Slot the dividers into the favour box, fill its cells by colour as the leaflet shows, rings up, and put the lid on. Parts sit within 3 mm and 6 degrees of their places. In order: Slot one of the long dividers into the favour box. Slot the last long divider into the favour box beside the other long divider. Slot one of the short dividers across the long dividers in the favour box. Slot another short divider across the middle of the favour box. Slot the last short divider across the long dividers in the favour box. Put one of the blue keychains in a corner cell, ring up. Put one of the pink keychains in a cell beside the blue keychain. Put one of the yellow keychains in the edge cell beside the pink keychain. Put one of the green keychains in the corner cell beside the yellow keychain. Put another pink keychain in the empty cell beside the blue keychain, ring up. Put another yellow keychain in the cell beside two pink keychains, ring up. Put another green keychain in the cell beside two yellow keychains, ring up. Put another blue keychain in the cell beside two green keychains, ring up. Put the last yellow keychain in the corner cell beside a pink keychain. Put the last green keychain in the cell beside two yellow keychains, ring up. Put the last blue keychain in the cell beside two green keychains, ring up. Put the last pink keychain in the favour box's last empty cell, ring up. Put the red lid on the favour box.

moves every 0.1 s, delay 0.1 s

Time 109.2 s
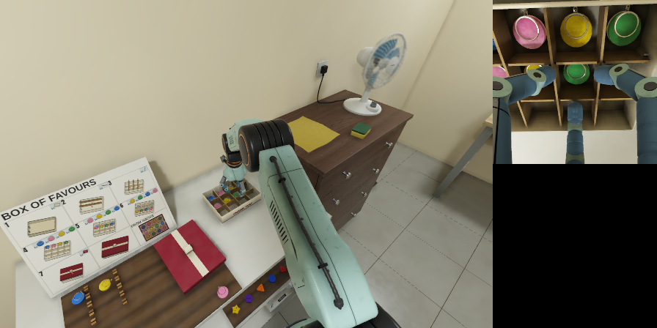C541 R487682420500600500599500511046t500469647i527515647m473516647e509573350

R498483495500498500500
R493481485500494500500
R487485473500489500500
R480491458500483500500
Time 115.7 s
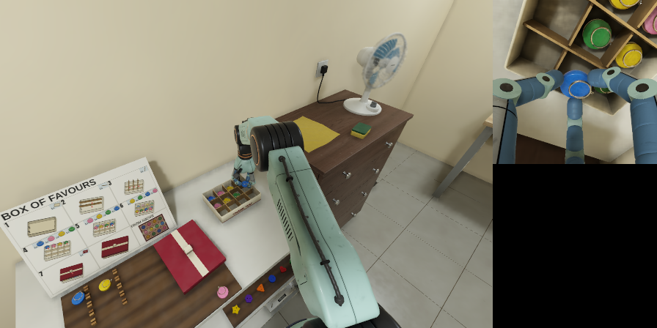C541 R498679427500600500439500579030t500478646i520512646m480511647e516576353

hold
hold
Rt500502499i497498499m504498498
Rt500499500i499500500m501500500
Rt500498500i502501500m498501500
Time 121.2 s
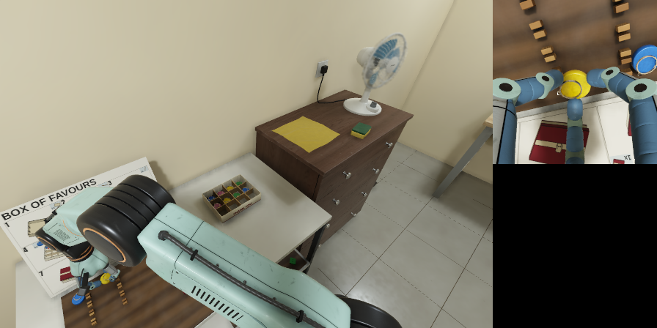C541 R391680328500600500401500514029t500478646i520511647m480511646e458569301

R547496537500479499500
R552498542500476500500
R554499543500475500500
R555500543500475499500
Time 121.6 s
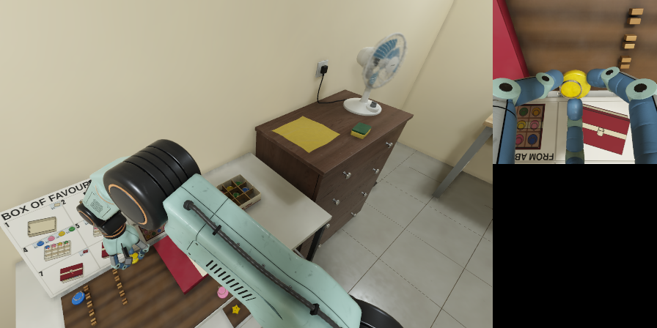C541 R410677343499600500401500483029t500478646i520511647m480511646e468559310

R554500542500476499500
R555500543500475499500
R555500543500475499500
R555500543500475499500
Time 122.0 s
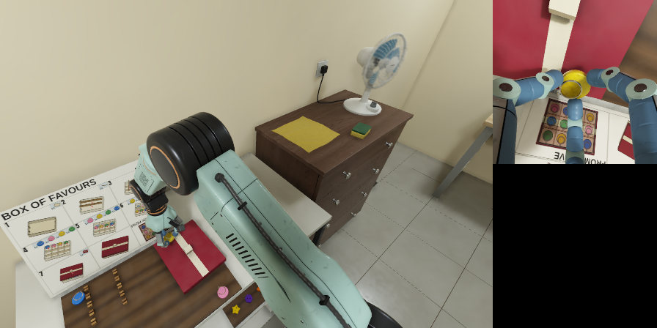C541 R434677362500600500414500448029t500478646i520511647m480511646e480554321

R555500544500475500500
R554500543500475500500
R551500540501476500500
R546500536501479499500
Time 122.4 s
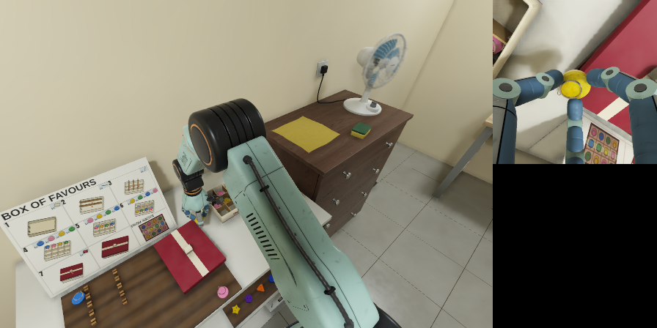C541 R458677381499600499439499421029t500478646i520511647m480511646e493553331

R537501529501483499500
R526503520500488500500
R514506512500493500500
R506508505501497499500
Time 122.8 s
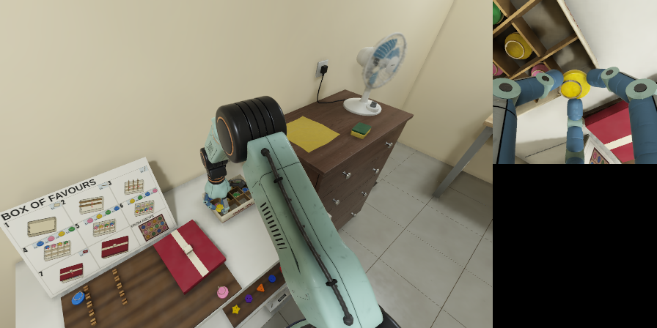C541 R474678394500600500462499408029t500478646i520511647m480511646e502555338

R501506501
R500502500
hold
hold
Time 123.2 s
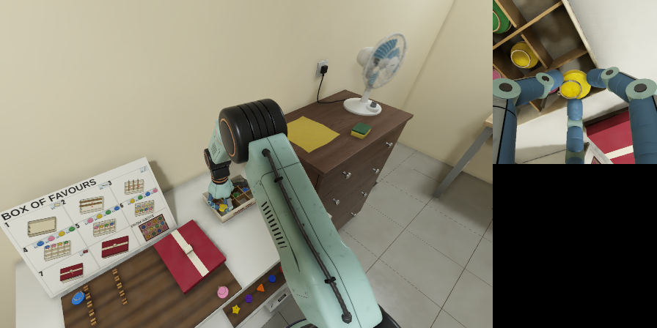C541 R476680395500600500464501407029t500478646i520511647m480511646e502557339

R500500498m505497498
R500501497
R500501498500501500500
hold
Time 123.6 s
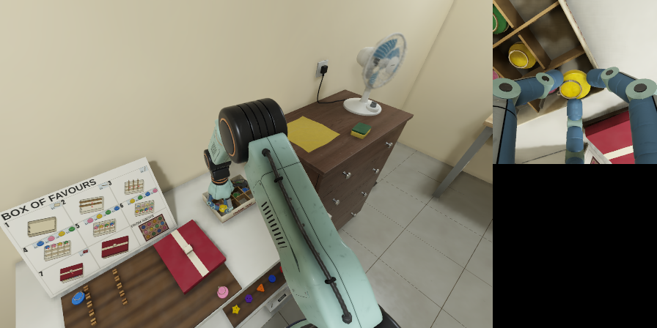C541 R476680395500600500464501407029t500478646i520511647m480511646e502557339

hold
Rt500503499i495497498m504498499
Rt500501500i498499500m501499500
Rt500499500i501501500m499501500
Rt500497500i503502500m497502500
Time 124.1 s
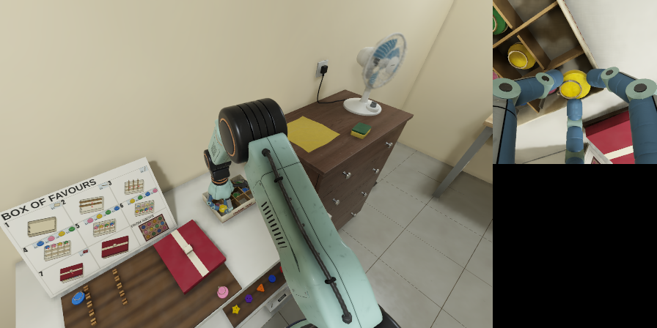C541 R476680395500600500463501407030t500477647i520511647m480511647e502557339

Rt500495500i505503500m496503500
Rt500493500i507504500m494504500
Rt500495500i505503500m496502500
hold
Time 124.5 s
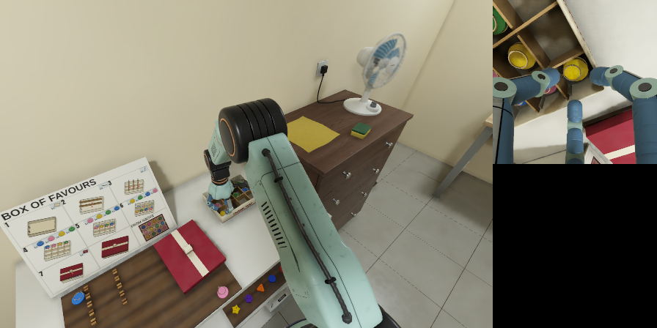C541 R476680395500600500463501407040t500472647i524514647m476514647e502557339

hold
Ri500500499
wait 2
R500493499
R498486497
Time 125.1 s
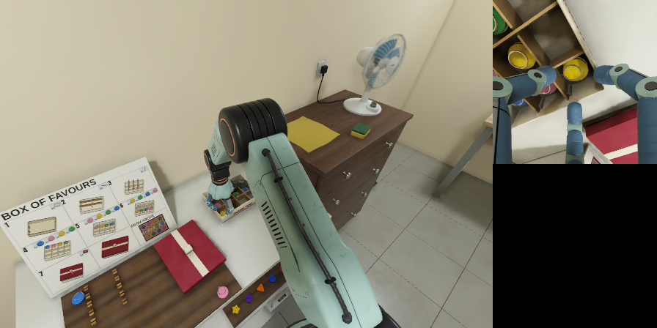C541 R476680395500600500463501407045t500470647i527515646m474515647e502557339

R493486489500502500500
R487491479500504500500
R479496465499506500500
R473498455499507500500
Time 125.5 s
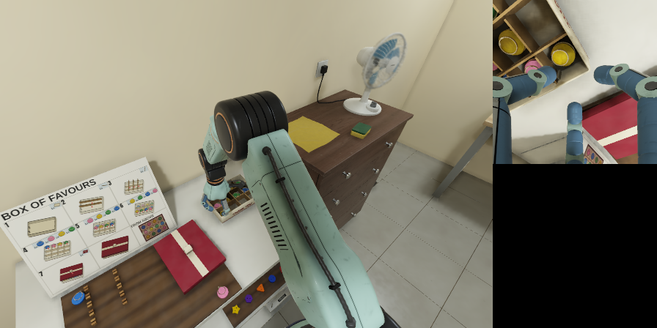C541 R472675388500600501460501409045t500470647i527515646m474515647e501552335

R468500446500508500500
R465500442500510500500
R463500440500510500500
R463500440499510500500
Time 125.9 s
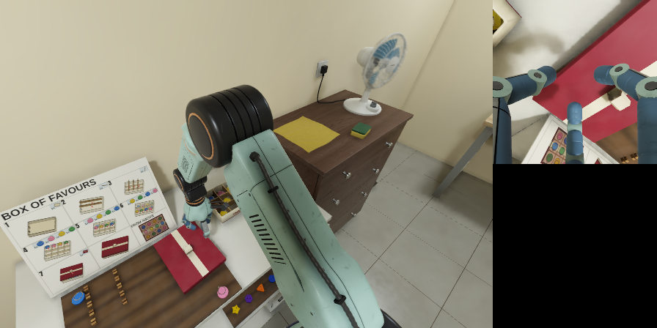C541 R458675364501600501448501415045t500470647i527515646m474515647e493545324

R464500440499510501500
R464500440500510501500
R463500440499510500500
R463500440499510500500
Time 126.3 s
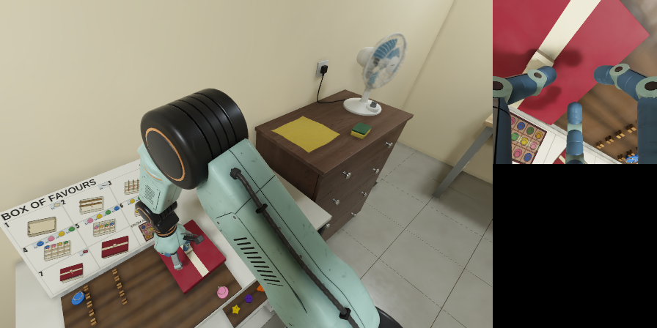C541 R442675338500600501436501424045t500470647i527515646m474515647e484541311

R463500440499510500500
R464500440499510500500
R464500440499510501500
R463501441499510501500
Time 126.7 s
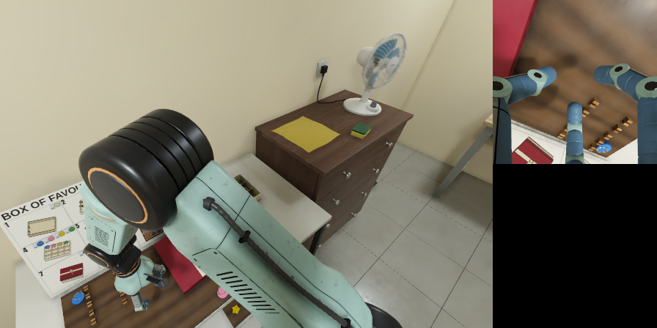C541 R426675312501600501425501434045t500470647i527515646m474515647e474542296

R463502441499510501500
R465506443499509500500
R470515451500508500500
R475523460500507501500
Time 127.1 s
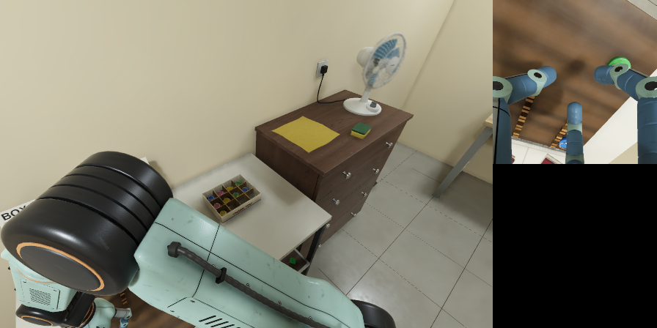C541 R411677287501600501416501446045t500470647i527515646m474515647e466546282

R483521473499505501500
R490515484
R495508493499501501500
hold
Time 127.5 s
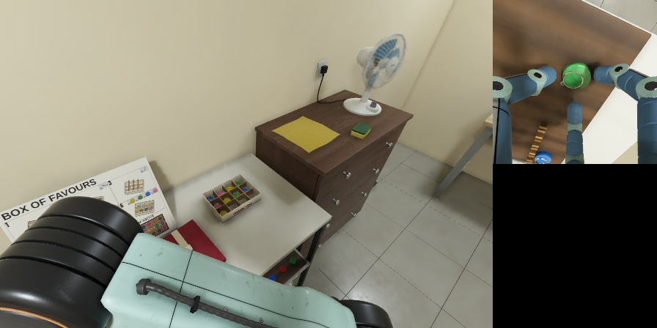C541 R404685276501600500413501451045t500470647i527515646m474515647e459554275

hold
R500500501500500500500
hold
R501502500t500505500i496498500m505498500
R501509500500499500500
R501516501500498500500t500505500m505498500
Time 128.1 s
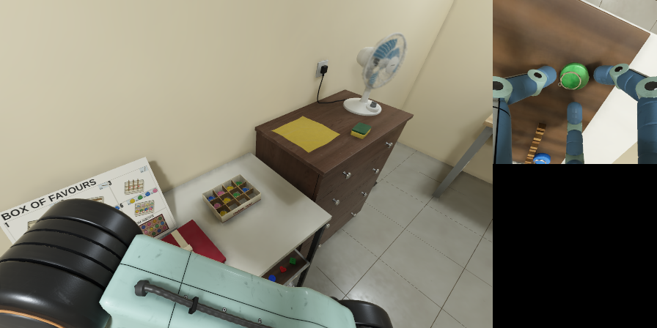C541 R404685276500600500413500451044t500471647i526515646m474515647e458555275

R501512501t500505500i496498500m505497500
Rt500505500i496498500m504497500
Rt500505500m504497500
Rt500501500i499499500m504497500
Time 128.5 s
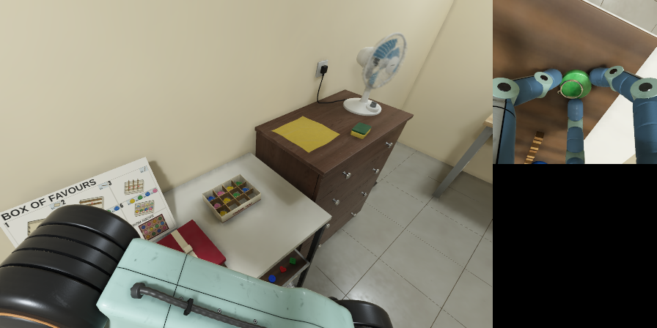C541 R404689276500600500414500450033t500477647i522513646m480512647e457557275

Rt500503499i498498499m503498499
R500502500t500505498i494496498m506496498
R501495500
R502486502500499500500t500506498
R507473511500498500500
R513466521500497500500
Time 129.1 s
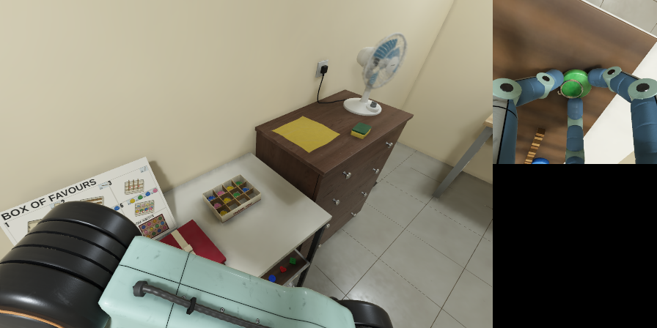C541 R405685277500600500414500449030t500478647i521512647m481511647e460552276

R521473534500495499500
R528486544500493499500
R534495553500492500500
R538498558500491500500
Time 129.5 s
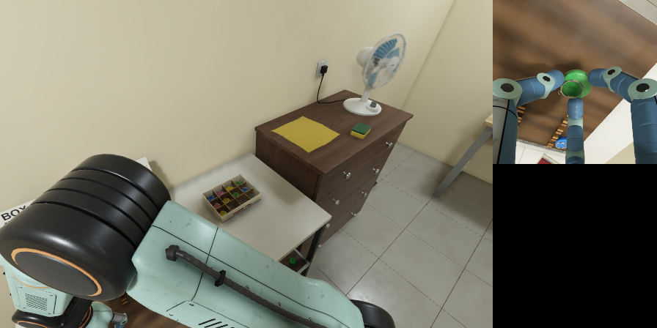C541 R413675290500600500418500443030t500478647i521512647m481512647e467545283

R539500561500491499500
R539500561500491499500
R540500561500491499500
R539500561501491500500
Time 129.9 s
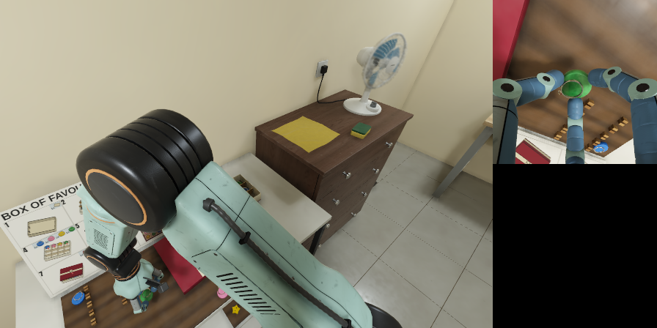C541 R430675316500600499426499432030t500478647i521512647m481512647e476541298

R539500560501491500500
R539500561501491499500
R538500561501491499500
R539501561501490500500
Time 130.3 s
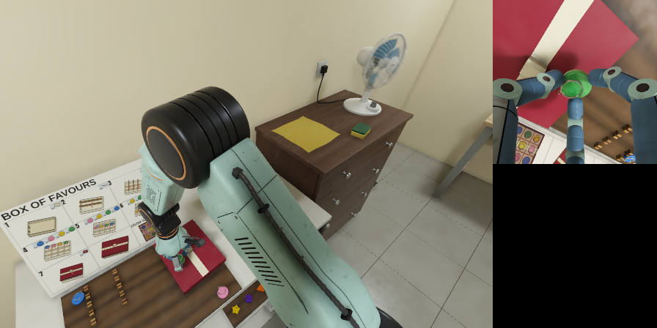C541 R447675342500600499436499423030t500478647i521512647m481512647e485541312

R539501562501490500500
R539500561501491499500
R539500561500491499500
R538501561500491500500t500504498m506497497
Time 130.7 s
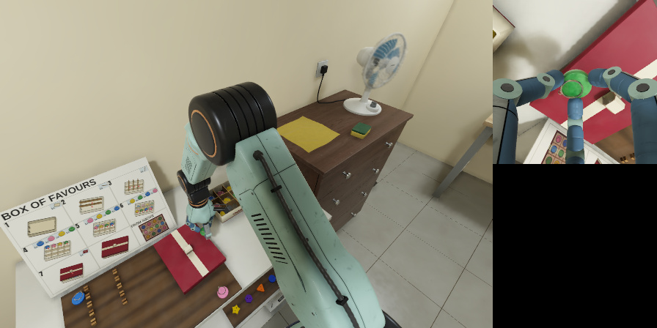C541 R464675369500600500448500415030t500478647i521512647m481512647e495545325

R537501558501491500500
R534500552501492500500
R527503542501494499500
R519507530501496499500
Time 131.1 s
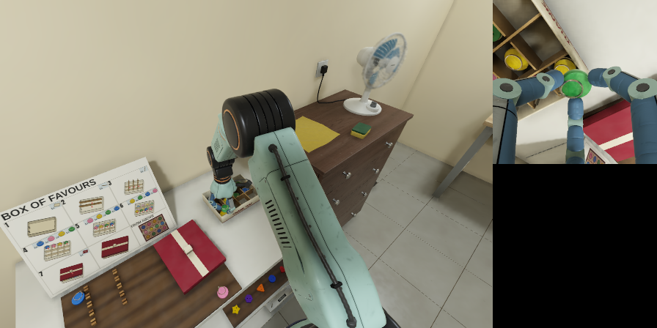C541 R480675394499600499460499408030t500478646i521512647m481512646e505552337

R510511517501497500500
R504512508
R501508503
hold
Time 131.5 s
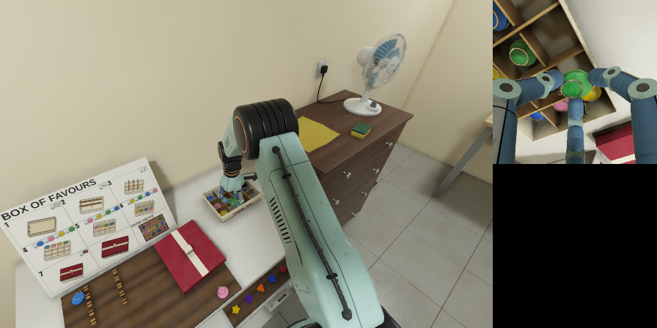C541 R486679403500600500464500407030t500478646i521512647m481512646e508558342

hold
hold
R499500498500501500500
hold
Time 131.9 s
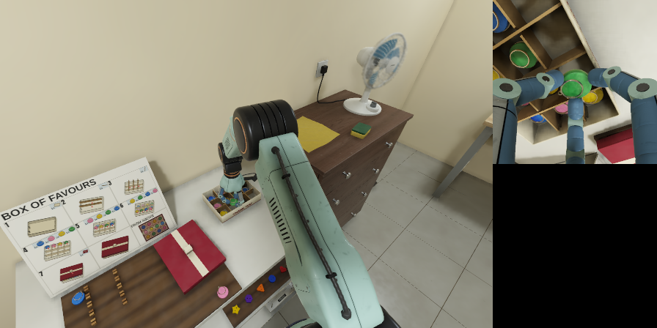C541 R486680403500600500464500407030t500478646i521512647m481512646e508559343

R499501499
hold
R500500500
Ri493497497m505497498
hold
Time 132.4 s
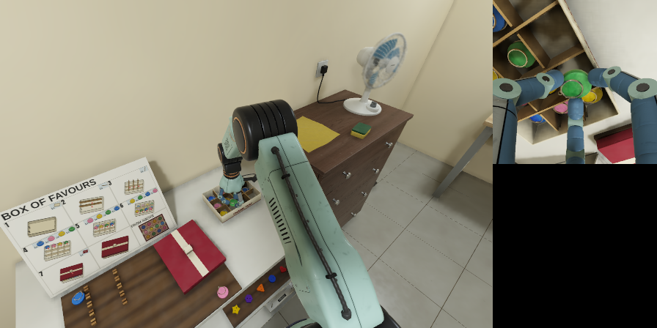C541 R485680402500600500463500407030t500478646i521512647m481512646e507559342

hold
R500500501500501500500
hold
hold
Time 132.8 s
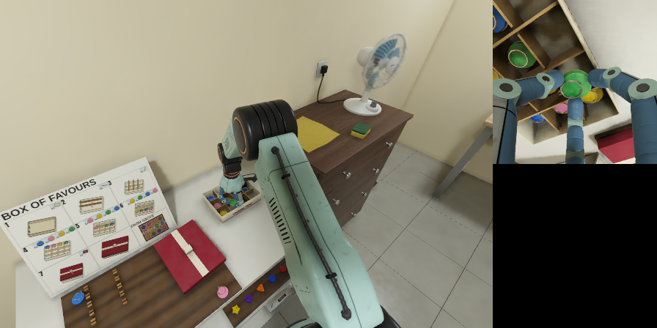C541 R485680403500600500462500407029t500478646i520512646m481512646e507559342

R500501500
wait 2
Rt500503499i496497498m504498498
Rt500501500i498499500m501499500
Rt500499500i501501500m499501500
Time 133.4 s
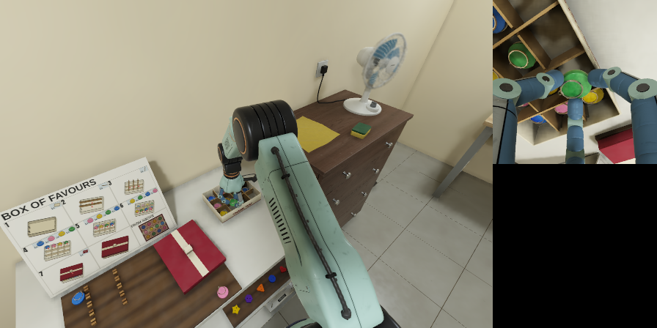C541 R485680403500600500462500407030t500478646i521512646m481512646e507559343

Rt500497500i503502500m497502500
Rt500495500i504503500m496503500
Rt500492500i506503500m494503500
Rt500494500i503502500
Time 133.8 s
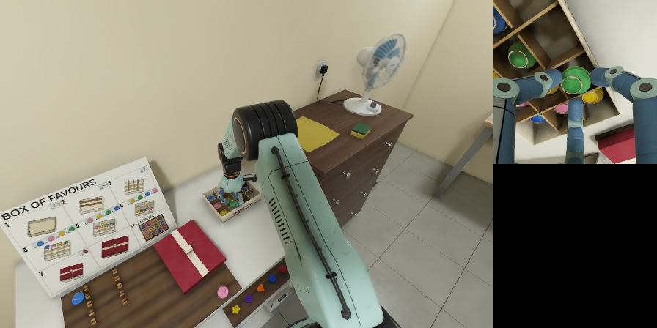C541 R485680403500600500462500407036t500475647i523514647m478513647e507559343

Rt500497500
hold
hold
R499494499
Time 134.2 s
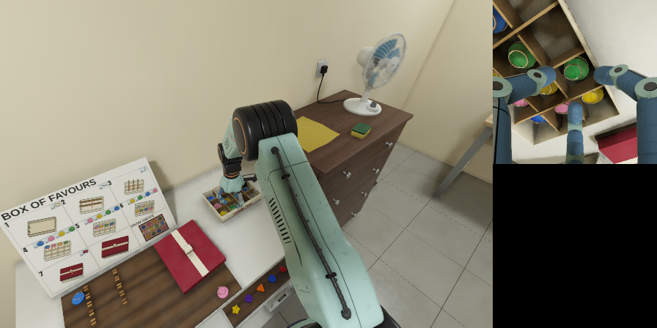C541 R485680403500600500462500407045t500470647i526516647m474515647e507559343

R496489497
R487491491500502500500
R477496483500504500500
R463499473500506500500
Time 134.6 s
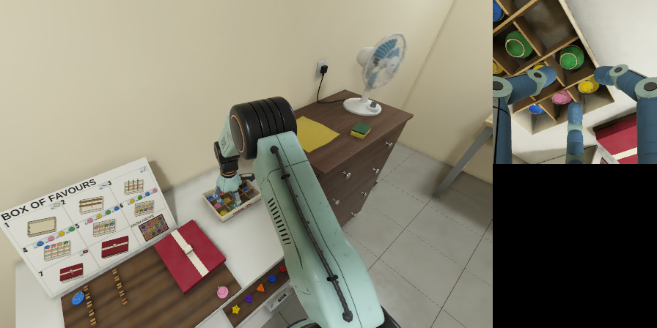C541 R482677400500600500461500408045t500470647i526516647m474515647e506557341

R452500464500508500500
R444500459500509500500
R441499457500509501500
R439500455500509501500
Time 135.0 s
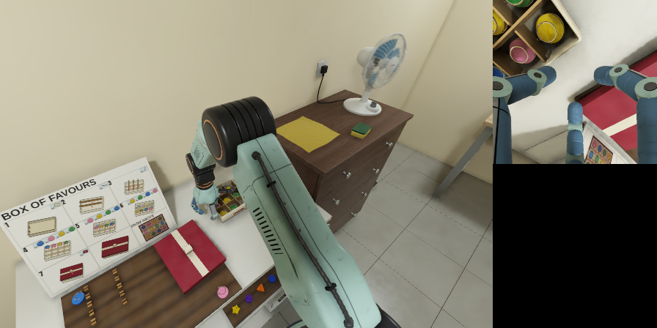C541 R460677384500600501450501413045t500470647i526516647m474515647e496554333

R440500455500509501500
R439500455499510501500
R440500456499510501500
R440501456500509501500
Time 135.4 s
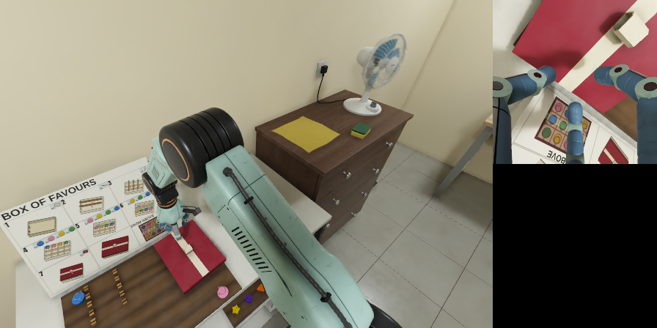C541 R434677364499600501438500422045t500470647i526516647m474515647e482554323

R440500456500509501500
R440500456500510501500
R440500456500510501500
R440501456499509501500
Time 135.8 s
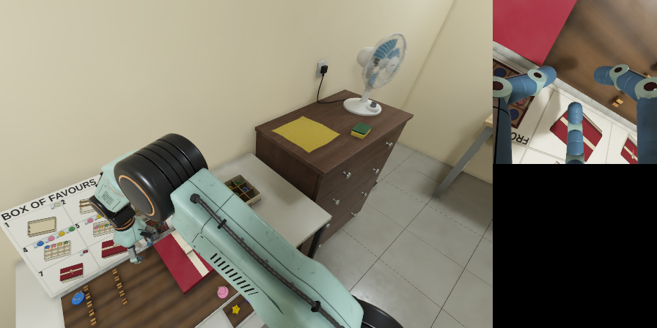C541 R408677345499600501427500431045t500470647i526516647m474515647e469559312

R439501456499509502500
R439501456500510502500
R442501457500509501500
R448507462500508501500
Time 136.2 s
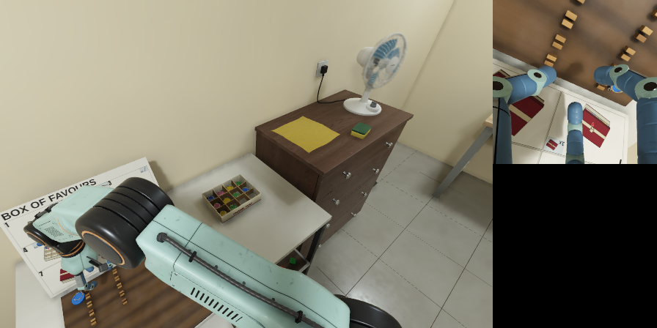C541 R381677326498600501418499443045t500470647i526516647m474515647e457572300

R457514469500507502500
R471517479499505502500
R482516487
R491510495500501501500
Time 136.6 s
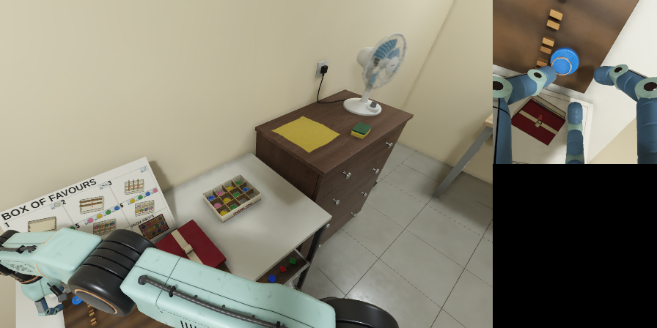C541 R366682313497600501413498450045t500470647i526516647m474516647e448593292

hold
hold
hold
R500503500t500503499i497498499m503498499
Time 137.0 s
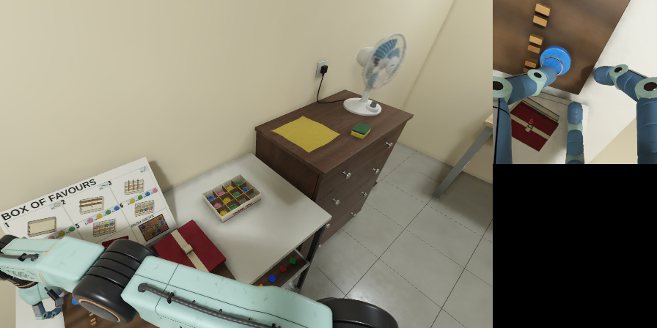C541 R364684313497600501413498451045t500470647i526516647m474515647e447599291

R500506499t500505498i494496498m506496498
R500507499t500502499i498498499m503498499
R499505499t500499501i501500501m499500501
R499502497
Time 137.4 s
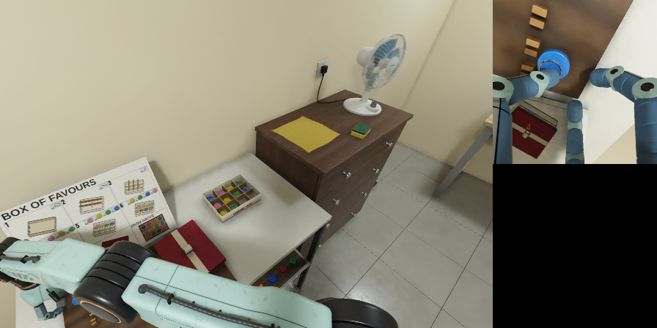C541 R364686312497600501413498451037t500473645i522513645m478513646e447601291

R500500495
R499500490m499501500
R498500486
R498500485
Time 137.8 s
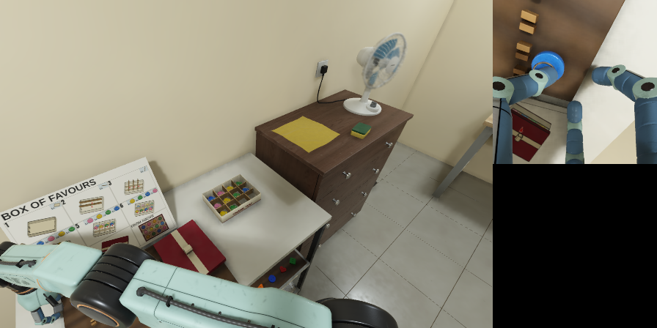C541 R363686309497600501413498451042t500471647i525514647m475514647e447600289

R498501486
R499500488
R500500492
R500497497
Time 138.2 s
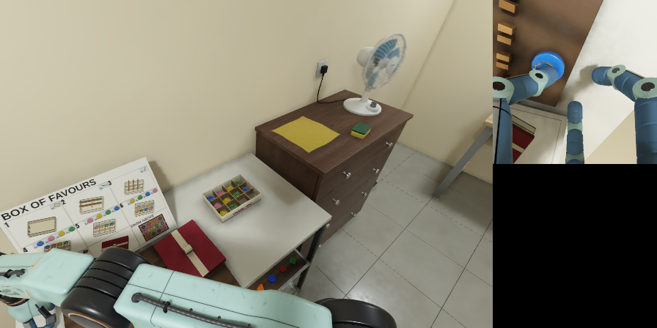C541 R363686304497600501413498451042t500471647i525514647m475515647e446598287

R502494501
R509495505499498499500
R516498509499497497500
R516499509500497497500
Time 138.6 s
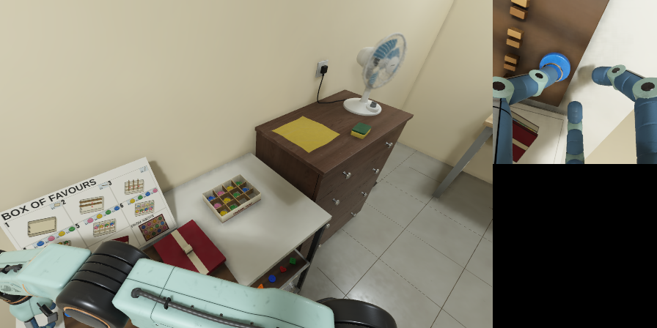C541 R366685304498600500414498449042t500471647i525514647m475515647e447594287

R513500507500498498500
R507500503
R502500501
hold
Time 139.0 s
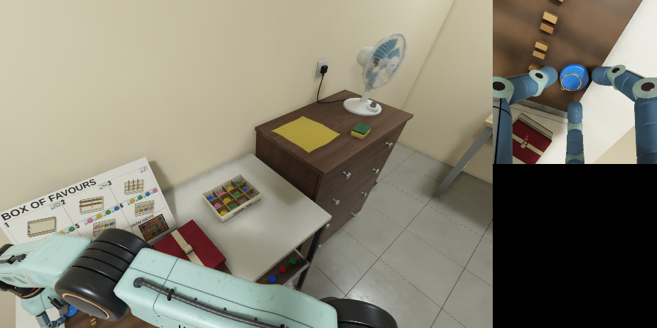C541 R370685307500600500415500447042t500471647i525514647m475515647e448588289

hold
R501509501500495500500t500506500i495497500m504497500
R501516501500491500500
R501512501500493500500t500506500m504497500
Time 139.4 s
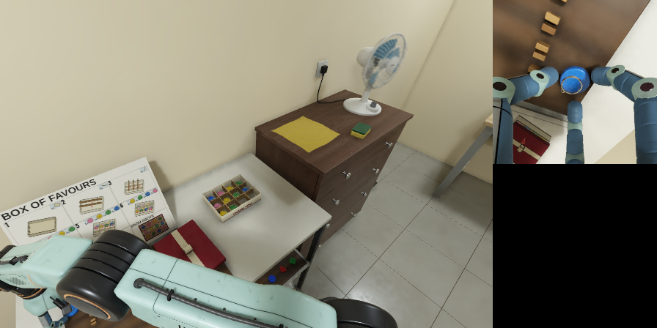C541 R370687307500600500418500443038t500474647i523513647m476514647e448590289

R500504500t500506500i495497500m505498500
Rt500506500m505498500
Rt500502499i498498499m502499499
Rt500505497i494496497m506496497
R500502500
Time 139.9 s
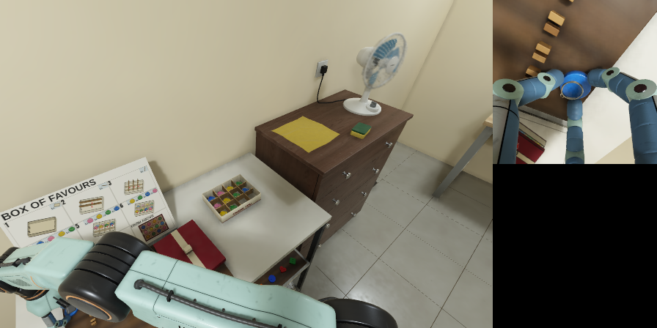C541 R370688307500600500420500440031t500478648i520512647m479512647e447591289

R501494501
R504484503m505497498
R511474509500499500500
R521471518500498500500
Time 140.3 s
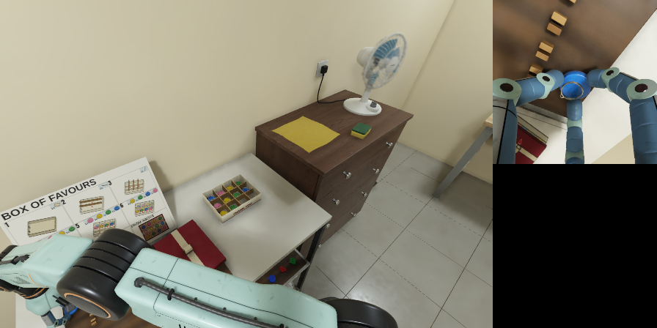C541 R371686308500600500420500440030t500478646i519512647m479512646e449588290

R535480529500497500500
R546491537500497499500
R554497544499496499500
R558499547499495499500
